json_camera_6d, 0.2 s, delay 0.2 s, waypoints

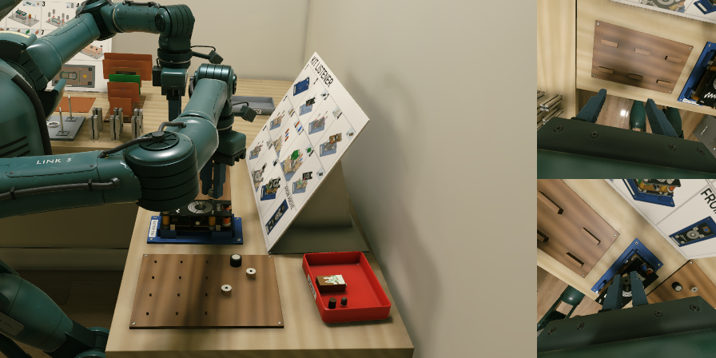R -105 19 1055, -7 89 46, 86 29 -42, 15. L -199 -126 1199, -7 88 46, 8 47 -88, 68. Base. Camera 584, 7 -89 -46
{"right": {"position": [-0.105, 0.019, 1.055], "rotation": [0.503, -0.365, 0.783, 0.861, 0.285, -0.421], "gripper": 0.015}, "left": {"position": [-0.199, -0.126, 1.199], "rotation": [0.994, 0.026, 0.102, 0.078, 0.465, -0.882], "gripper": 0.068}, "base": [0.000, 0.000, 0.000]}

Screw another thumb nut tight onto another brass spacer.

{"right": {"position": [-0.106, 0.028, 1.060], "rotation": [0.530, -0.355, 0.770, 0.845, 0.296, -0.446], "gripper": 0.011}, "left": {"position": [-0.199, -0.126, 1.199], "rotation": [0.993, 0.018, 0.115, 0.094, 0.464, -0.881], "gripper": 0.068}, "base": [0.000, 0.000, 0.000]}
